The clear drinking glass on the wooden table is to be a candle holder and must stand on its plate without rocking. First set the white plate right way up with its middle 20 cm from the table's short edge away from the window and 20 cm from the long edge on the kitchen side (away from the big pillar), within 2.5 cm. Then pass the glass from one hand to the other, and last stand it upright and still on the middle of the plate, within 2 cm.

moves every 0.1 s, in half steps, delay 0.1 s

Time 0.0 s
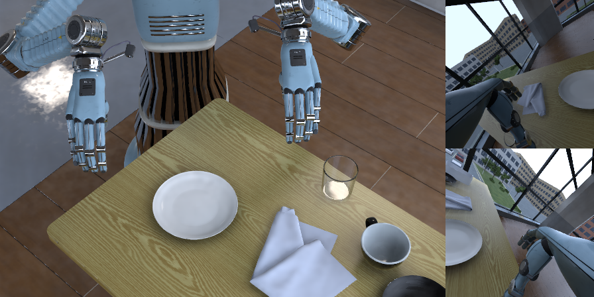C548 R433760488500600500504500400108t516523626i525655627m507655627r489656622l472656603e373753557 L537753501500600500496500600108t516477626i525345627m506345627r489344622l472344603e579753580

hold
R507508493500496500500
R520520479500488500500
R537534466500478500500
R549544454500470500500
R557552445498466500500
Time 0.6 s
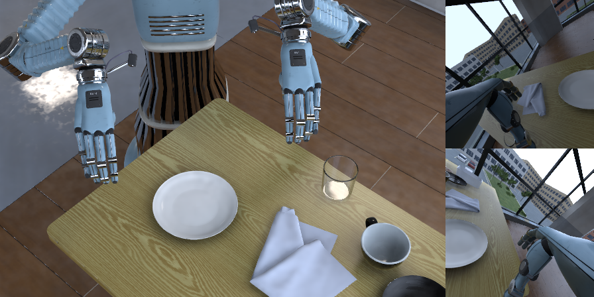C548 R438766483500600501516501401108t516523626i525655627m507655627r489656622l472656603e375755556 L537753501500600500496500600108t516477626i525345627m506345627r489344622l472344603e579753580

R559554443498464498500
R559554443498464498500
R559554443498464500500
R557554443496466499500
R555552445496468497500
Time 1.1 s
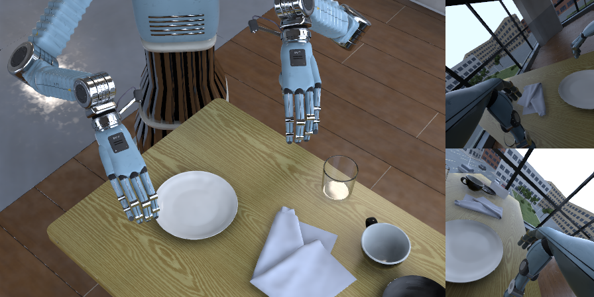C548 R455781467499600501548502413108t516523626i525655627m507655627r489656622l472656603e384757551 L537753501500600500496500600108t516477626i525345627m506345627r489344622l472344603e579753580

R547542455496472497500
R534530467498480498500
R520516481498488500500 L500498502
hold
hold
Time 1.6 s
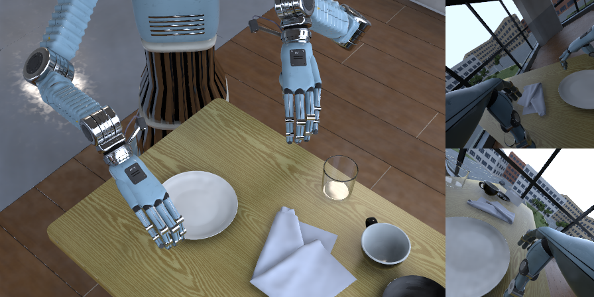C548 R464790458499600501565501424108t516523626i525655627m507655627r489656622l472656603e395757545 L537753501500600500496500600108t516477626i525345627m506345627r489344622l472344603e579753580

hold
R500502500 L502500500
R502522502 L508504501497496506500
R503540505 L516510501494492513500
R503544505 L524514500490488521500
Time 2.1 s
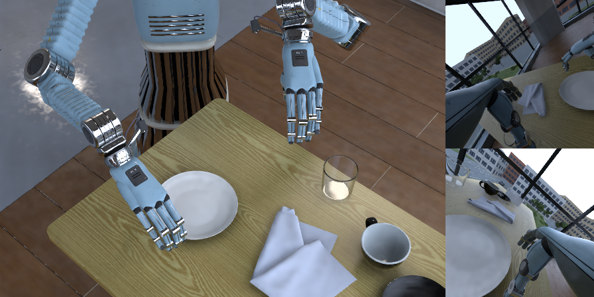C548 R464793459500600500565500424108t516523626i525655627m507655627r489656622l472656603e395758545 L538754501497600498493501600108t516477626i525345627m507345627r489344622l472344603e580754581

R505538505 L530518501488486524500
R515522517 L532520502485484526500
R527506531 L532522502485484528500
R533498540 L534522502487484528500
R534500547 L534522502487484528500
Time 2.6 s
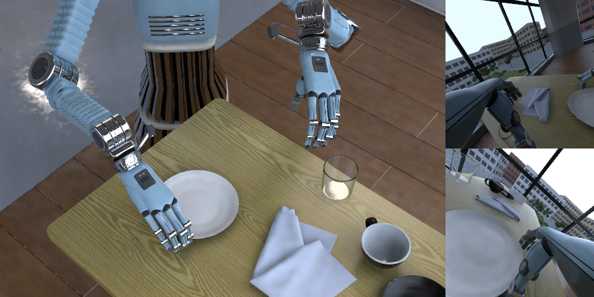C548 R468800463500600500564500423108t516523626i525655627m507655627r489656622l472656603e396763548 L545759501474595484479511597108t516477626i525345627m507345627r489344622l472344603e577767595

R534500549 L534522502487484526500
R534500549 L534524502487482526500
R532500546 L534524502487482528500
R532500546 L532524502485484528500
R534500549 L530524501485484526500
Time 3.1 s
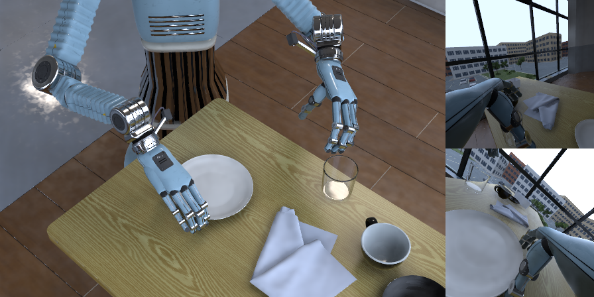C548 R477800476500600500564500423108t516523626i525656627m507655627r489656622l472656603e396768552 L554765500454582467461515591108t516477626i525345627m506345627r489344622l472344603e569780608

R532500546 L532524502487482526500
R529500542 L532524502487482528500
R523496532 L530524501487484528500
R508482514t501500500i501499500 L532526502487484528500
R494464497500500498500 L530524501485484528500
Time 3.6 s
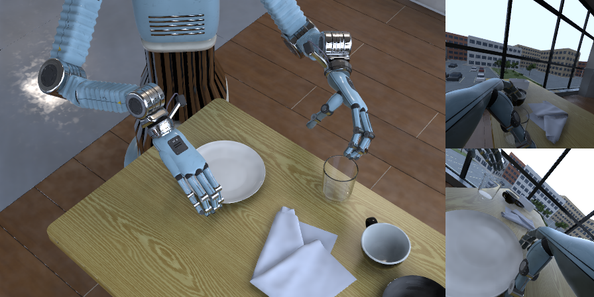C548 R485799487500600500564500423108t516523626i525656627m507655627r489656622l472656603e398772555 L562770500442563449443514581108t516477626i525345627m507345627r489344622l472344603e557789616

R489440492503504496500 L528524501485482528500
R491422494503510492500 L528526501487482526500
R488428498506518487500t499500500i499501500 L530526501487484526500
R486446498509524481500 L530526501487484528500
R486458498510526479500 L526524501487484526500
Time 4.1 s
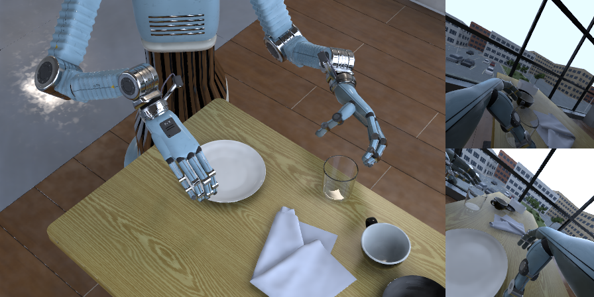C548 R482782486508600503556498417108t516523626i525655627m507655627r489656622l472656603e398768551 L571776500438539432429508570108t516477626i525345627m506345627r489344622l472344603e545795619

R486464498510526479500 L524522500488484524500
R486466498509524481500 L518516501491488519500
R486470498509522483500 L512512500494492513500e489504502
R490478500506518487500 L508506499e500500502
R494484501504512491500 L502502500500498502500
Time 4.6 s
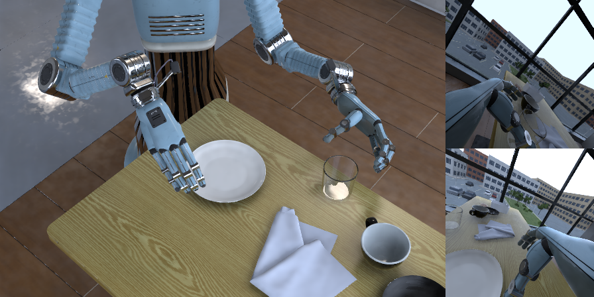C548 R479773485527596508535498406108t516523626i525656627m507655627r489656622l472656603e399770552 L576781499440521423421500561108t516477626i525345627m506345627r489344622l472344603e537798619

hold
hold
R500500500500500500500
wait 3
R496490499503504496500t500505500i500495500m500495500r500495500l500497502 L494510491t500495500i500505500m500505500r500505500l500503502
R492480499503510492500 L485520479e501500494
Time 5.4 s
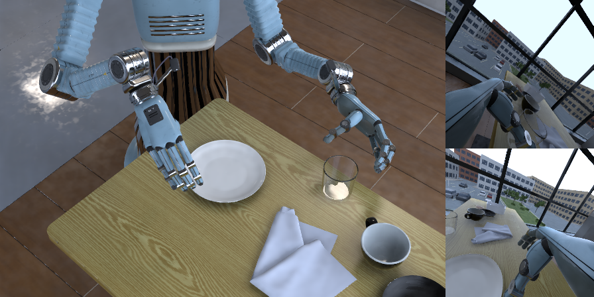C548 R479772485530595508531498405108t516523626i525656627m507655627r489656622l472656603e399770553 L576780499440521422421500561108t516477626i525345627m506345627r489344622l472344603e537798619

R490472498506516487500t500505500i500495500m500495500r500495500l500497502 L477526471t500495500i500505500m500505500r500505500l500503502e505498493
R486466500507520483500m500499500 L477530469m500501500l500501501e498500487
R484460499507522483500t500507501i500494501m500497500 L477528469t500493501i500505501m500503500e497500485
R484460499509524483500t500501500i500499500m500499500 L477526471t500499500i500501500m500501500e500500488
R486458500509524481500 L480520476i500499500
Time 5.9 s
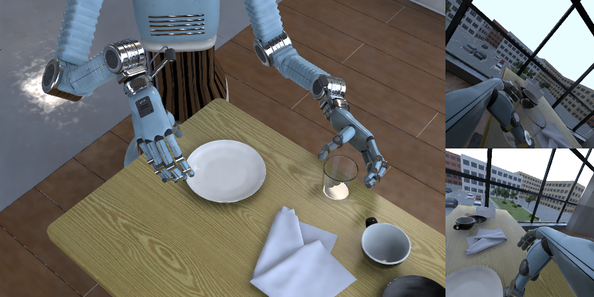C548 R476763485543590508516501401102t516530627i524648628m506649627r489650622l472652606e401770552 L571788492440521422421500561102t516470627i525352628m506351627r489350622l472348606e537798616

R486458500509524481500e510490488 L485514481
R486460500509522483500 L490506490
R486466500507520485500 L496502497
R490472500504514489500
R494482501503510492500
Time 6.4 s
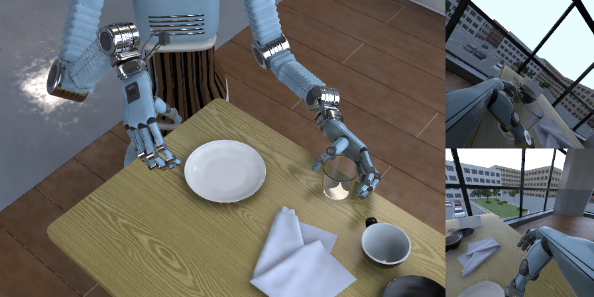C548 R473752484559580504495509401102t516530626i524648627m506649627r489650622l472652606e405768549 L568791487440521422421500561102t516470626i525351628m506351627r489350622l472348606e535798614

hold
R500498500
hold
hold
Lt500499501i500505500m500506500r500506500l500504500
Lt500494503i500511500m500512500r500512500l500512500
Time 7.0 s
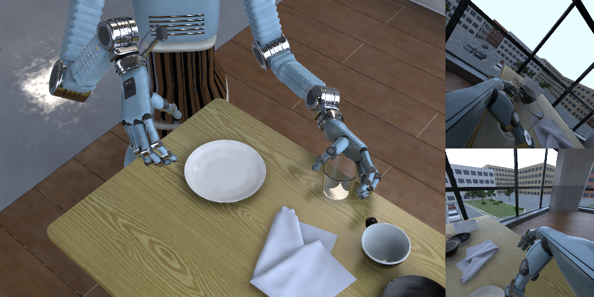C548 R472750484562578503491511401102t516529626i524648627m506649627r489650622l472652606e406768548 L568791487441521422421500561102t516470626i525351628m506352627r489350622l472348606e536798614

Lt500489501i500511500m500512500r500512500l500511499
Lt500488500i500511500m500512500r500512500l500510499
Li500504500m500505500r500505500l500504499
Lt500495498i500504500m500504500r500505500l500505500
Lt500502500r500501500l500505500
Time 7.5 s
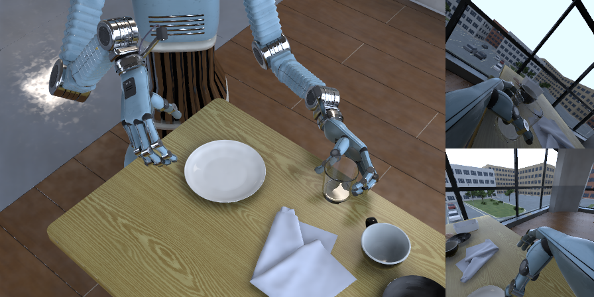C548 R472750484562578503491511401102t516529626i524648627m506649627r489650622l472652606e406768548 L568791487441521422421500561080t516462628i525365628m506366627r489366622l473364606e536798614

Lt500494503i499510501m500507500r500502500
Lt500484503i499516501m500510500r500504500
Lt501480501i499516500m500510499r500504500
Lm500509499r500505500l500501500
Lt501484499m500510499
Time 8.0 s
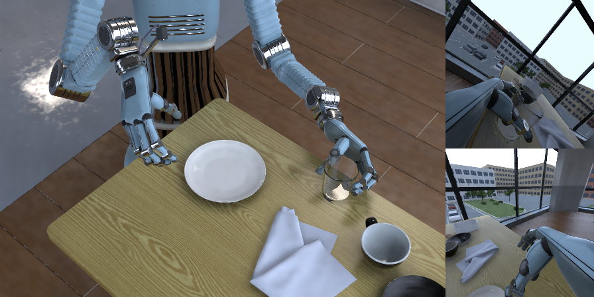C548 R472750484562578503491511401102t516529626i524648627m506649627r489650622l472652606e406768548 L568791487441521422421500561073t516458630i524368628m506368627r489368622l473369606e536798614

Li499516500
hold
Li499516500m500510499
L500496500
L498474500e503500496
L492450501500500498500e509498495
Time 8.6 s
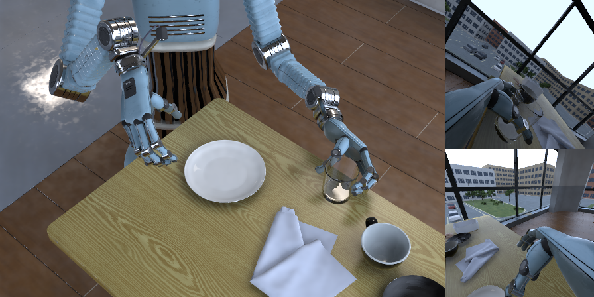C548 R473750484562578503491511401102t516529626i524648627m506649627r489650622l472652606e406768548 L568790487441521422421500561077t516461628i524367628m506367627r489368622l473369606e535798614

L469434501500498490500e499500496
L443434500499496484500e481504495
L417444499496494475500e460508495
R502498502 L400458501497492471500e445510498
R518496503500502498500 L392464501497492469500e440508497
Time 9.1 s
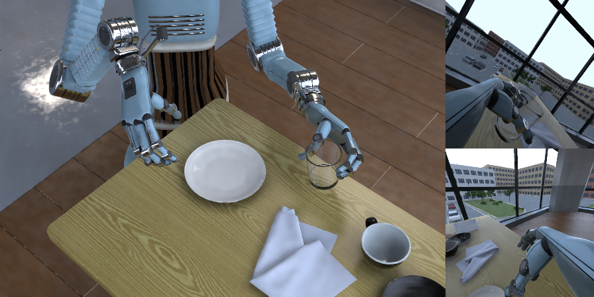C548 R473750484562578503491511401102t516529626i524648627m506649627r489650622l472652606e406768548 L554776487448529420419512557077t516461628i524367628m506367627r489368622l473369606e531799612

R540496503503506494500 L391464499496492467500e442506496
R563494501503510492500 L392466499496494467500e448502495
R579494502504512491500 L392466499497494469500e459500491
R582492505504512491500 L396466500497494469500e474498485
R578494506503512492500e554480483 L402468501497494471500e489498480
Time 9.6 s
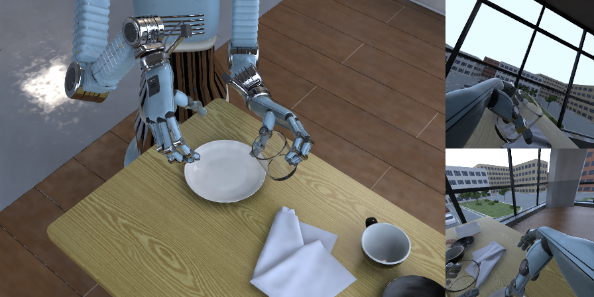C548 R488749485567574500484515402102t516529626i524648627m506649627r489650622l472652606e416766546 L525767486466541415422538550077t516461628i524367628m506367627r489368622l473369606e515800610

R560494505503510492500e529476483 L423476500498496477500e504498478
R540496503501506494500e518482489 L447484501499498484500e512498480
R520496502e511494496 L474494499e512498488
R506498501 Le509500495
L500500500
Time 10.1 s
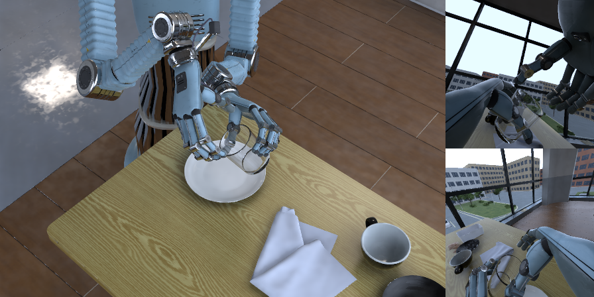C548 R500747485570571497479517404102t516529626i524648627m506649627r489650622l472652606e426762543 L511762486476545414427550546077t516461628i524367628m506367627r489368622l473369606e514799605

hold
hold
hold
R510512500e494496497
R518526499e489494496
R522532500e496502501
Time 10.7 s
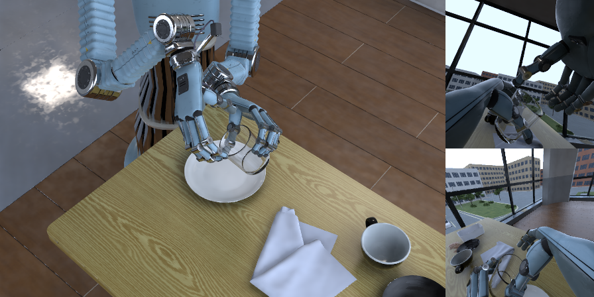C548 R501749485570571497479517404102t516529626i524648627m506649627r489650622l472652606e425762542 L511763486475545414427550547077t516461628i524367628m506367627r489368622l473369606e514800605

R522532500e505510507
R522530502
R518526501
R510516502
hold
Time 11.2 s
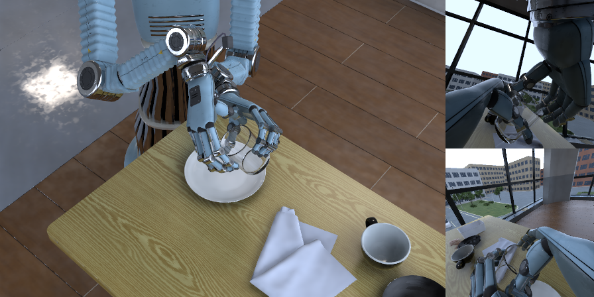C548 R507757485570571498479517404102t516529626i524648627m506649627r489650622l472652606e426764544 L511763486475545414427550547077t516461628i524367628m506367627r489368622l473369606e514800605

hold
R500498500
R500498500t500501501i500494500m500494500r500494500l500496501
Rt500506503i500488500m500488500r500488500l500487500
Rt500511501i500488500m500488500r500488500
Rt500512500i500488500m500488500r500488500l500490499
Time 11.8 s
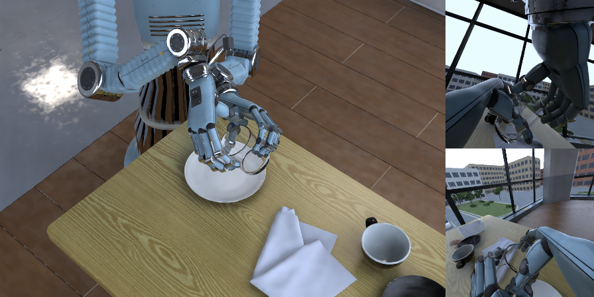C548 R507758485570571497479517404090t516532628i524639627m506640627r489641622l473642607e426764544 L511763486475545414427550547077t516461628i524367628m506367627r489368622l473369606e514800605

Ri500495500m500495500r500495500
Rt500505498i501500500m500496500r500495500l500496500
Rt501502501i500496500m500498500r500495500l500495500 Lt500480501i500516499
Rt501509504i499487501m500493500 L499496504
Rt501519504i499481501m500489500
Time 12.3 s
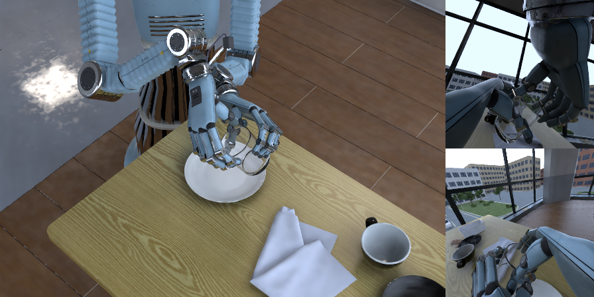C548 R507758485570571498479517404083t516535628i525636627m506636627r489630622l472632606e426765544 L511763485475545414427550547076t516460628i524367628m506367627r489368622l473369606e514800605

Rt501521501i499482500m500490499
Rt500518500i499483500m500491499
hold
Rm500490500
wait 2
L500498502t500491501i500508501m500506500r500502500
Lt500501500i500500501m500501500r500500501
Lt500501501i500498500m500498500r500498500l500498500
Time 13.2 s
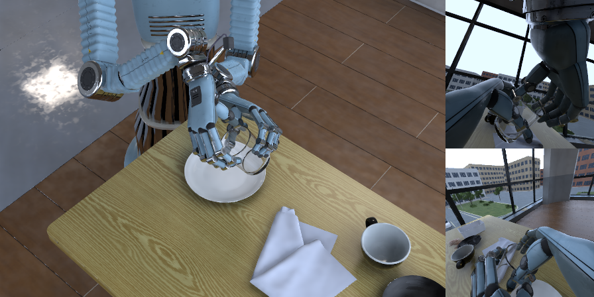C548 R507757485570571497479517404076t515541630i525634628m506634627r489628622l472631606e426764544 L511763485476545414427550547077t516460629i525366628m506366627r489367622l473369606e514800605

Lt500502500i500496500m500496500r500496500l500495500
Lt500508499i500487499m500487500r500487500l500487500
R500498500500500500500 Lt500513497m500487500r500488500l499479497
Lt500516495i500493499m500492499r500491500l500487500
R500496502500500500500 Lt500505498
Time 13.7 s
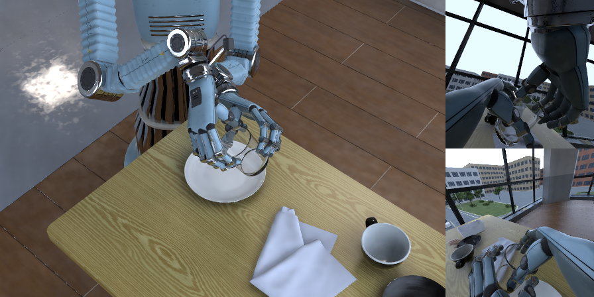C548 R507758485570571497479517404076t515542630i525634628m506634627r489628622l472631606e426764544 L511762486475545414427550547102t516471627i525353628m506353628r488354622l472349605e514800605

L506502509t500497500e515500507
L518506524e540502517
L534506537e566500526
L550500548t500499499e583496533
R499500504500498502500t502516500i498481499 L564490550500502500500e578492542
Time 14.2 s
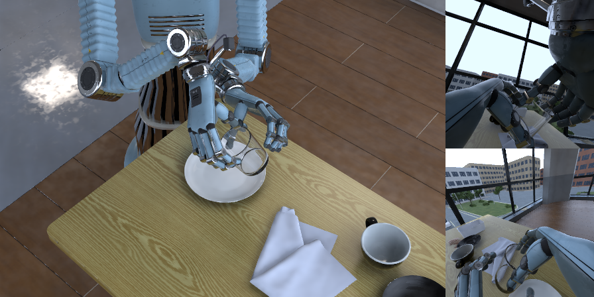C548 R507758485570572498479518404076t515542630i525634628m506634627r489628622l472631606e426764544 L516763491475545414427550547101t516470626i525353627m506352627r488352622l473349606e522800609

R497506508497492508500 L573482547500504500500e567490548
R496510513494486511500 L581476535500510500500e585478546
R495516519493480517500 L588474520500518498500e619458539
R494518521492476521500 L590474508500524498500e632438536
R494520521492476521500 L585476503500524500500e624426536
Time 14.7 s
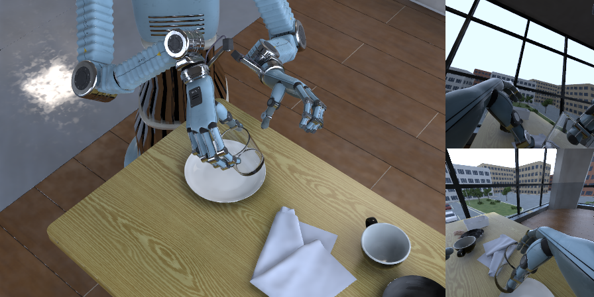C548 R506761489561579502489511401078t516540629i525635627m506635627r489628622l472631606e422765544 L537758501466545418433550555100t516469627i525353627m506352627r488352622l473349606e547794621

R492520523494476521500 L569478500498520500500e596430531
R492520523492474521500 L551484501498514500500e561446523
R494520523492474521500 L530490501500508500500e532470514
R492520525492476521500 L512496500e509490506
R493520525492476521500 Le498502502
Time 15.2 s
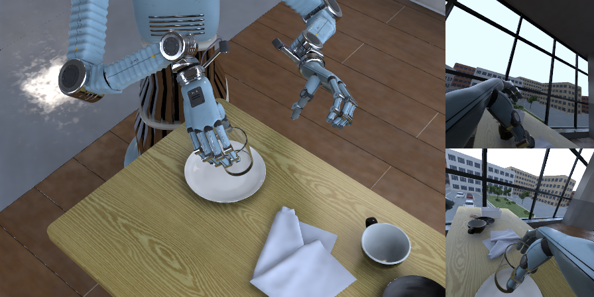C548 R503768495543590508511503401078t516540629i525635627m506635627r489628622l472631606e415764544 L551754502454545424442550565100t516469627i525353627m506352627r488352622l473349606e571777629

R494520523494476521500
R494522523494476521500 L500500502
R494520523493476519500
R495514519493480515500
R496510513496486511500
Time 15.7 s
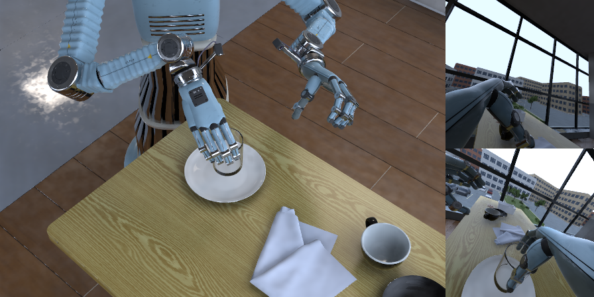C548 R501775501523597508533500406078t516540629i525635627m506635627r489628622l472631606e409762544 L551754502454545423442550564100t516469627i525353627m506352627r488352622l473349606e571777629

R499506508499492508500
hold
hold
hold
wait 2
R500494502 L498498502
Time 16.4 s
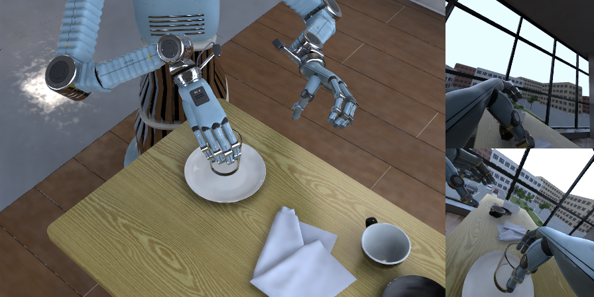C548 R500776503518598508538500407078t516540629i525635627m506635628r489628622l472631606e407761543 L551754502454545423442550564100t516469627i525353627m506352627r488352622l473349606e570778629

hold
hold
hold
R498512500
R498524500
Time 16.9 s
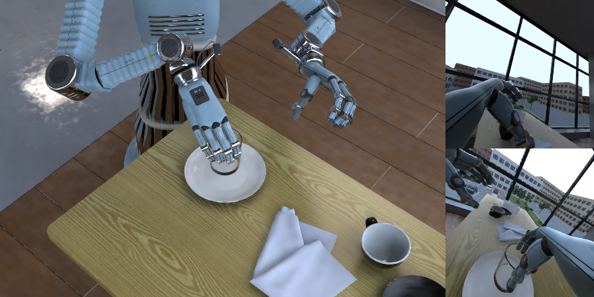C548 R500776503518598507538500407078t516540629i525635627m506635627r489628622l472631606e407761543 L551754502454545423442550564100t516469627i525353627m506352627r488352622l473349606e570778629

R500528502
R500524502
R500518500
R500514500
hold
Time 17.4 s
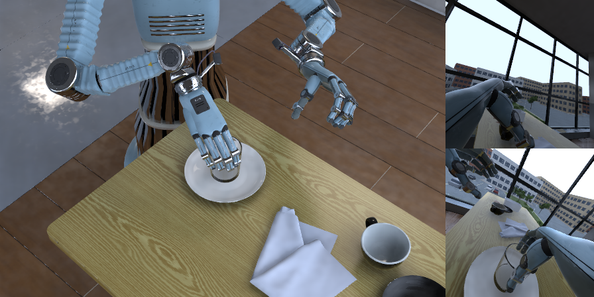C548 R500783503518598508538500407078t516540629i525635627m506635628r489628622l472631606e406764546 L551754502454545423442550564100t516469627i525353627m506352627r488352622l473349606e570778629

hold
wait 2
R498502500
R498504500
hold
hold
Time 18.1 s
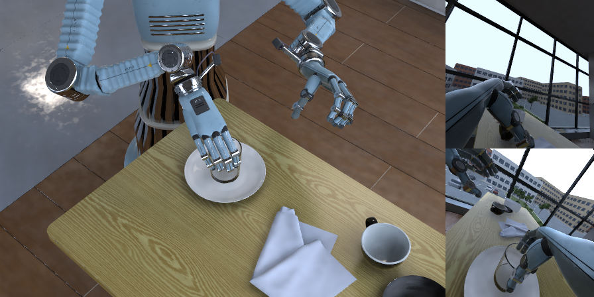C548 R500783503518598507538500407078t516540629i525635627m506635627r489628622l472631606e406765546 L551754502454545423442550564100t516469627i525353627m506352627r488352622l473349606e570778629

Rt501509501i499490501m500494500
Rt499500500i500500501m500500501
Rt500499500i500502500m500502500r500502500l500502500
Rt500496498i500504500m500504500r500505500l500505500
Rt500492498i500512499m500512499r500513500l500513500
Rt500488497i500513499m500513499r500517500l500518500
Rt500487497i500507500m500508500r500514500l500515498 L500498500
Rt500495498m500501500l501504500
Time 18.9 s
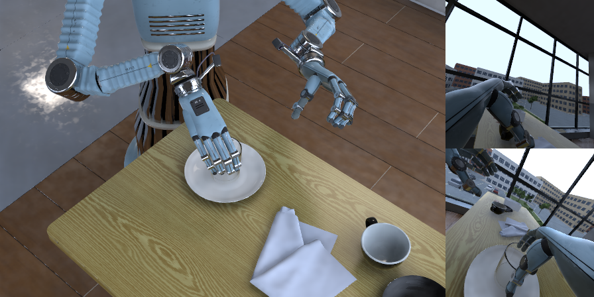C548 R500784503518598508538500407100t516530627i525647627m506647627r489641623l472647607e406765546 L551754502454545423442550564100t516469627i525353627m506352627r488352622l473349606e570778629

R500486502t500503500i500498500l501499501
R500466502t500506501i500499500l500499501e501480484
R494446501
R484434499t500501499
R464428500
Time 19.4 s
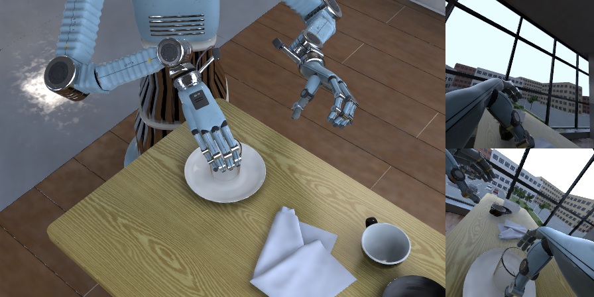C548 R499777503518598507538500407102t516529627i525648627m506648627r489649623l472651606e406761543 L551754502454545423442550564100t516469627i525353627m506352627r488352622l473349606e571778629

R437434499t500501500
R423442498
R421446498
R433454500
R451466501e458474509
